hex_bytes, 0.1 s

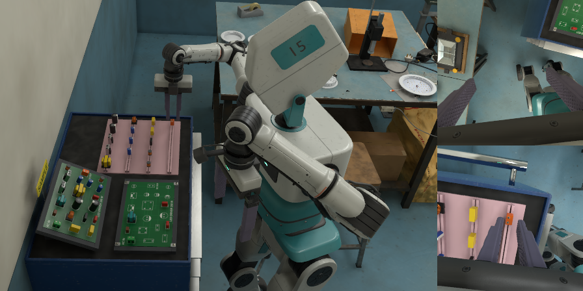R -91 1152 1503, 0 100 -1, 100 0 3, 25. L 89 880 793, 0 100 0, -40 0 92, 128. Base. Camera 1202, 4 65 76, 100 -7 0

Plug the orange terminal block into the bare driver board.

7FC8067FD800800800CE8800800800800800800000800800800
